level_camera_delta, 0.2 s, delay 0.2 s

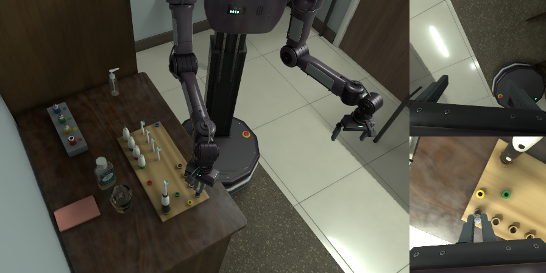R 60 1190 638, -7 99 -12, -88 -1 48, 13. L 662 1150 869, 0 100 0, -100 0 -4, 110. Base. Camera 1256, 6 80 59, 100 -7 0

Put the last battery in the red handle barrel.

R489437505500506499487 L500500500500500500500 B500500500
